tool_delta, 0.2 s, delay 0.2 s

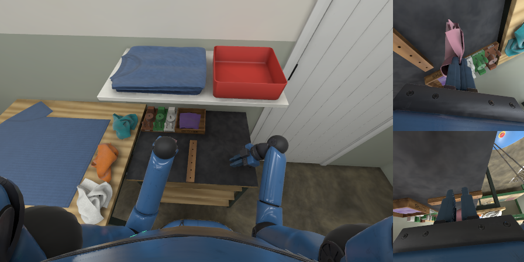R 177 705 318, -60 80 3, -5 0 -100, 15. L -142 641 363, -18 86 48, -78 -43 46, 4. Head 3 54. Camera 794, 0 81 58, 100 0 0

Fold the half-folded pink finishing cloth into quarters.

R500500500 L478498500496493520496 E501500
